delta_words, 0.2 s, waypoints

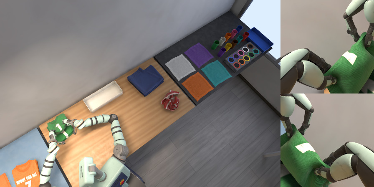R -570 1751 448, -46 89 7, -82 -45 36, 3, tips 21 29 105, 18 46 106, 5 43 103. L -647 1750 369, -12 89 45, 45 45 -77, 3, tips 12 -29 105, 18 -45 105, 4 -44 106. Base. Camera 2662, 5 92 39, 100 -5 0

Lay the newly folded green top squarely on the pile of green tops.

R right 6 down 7 near 4 tipaway 0 close 3t498537479i497471484m499494497 L right 5 down 7 near 5 tipaway 0 close 3t506462479i497524486m500514492 B500500500
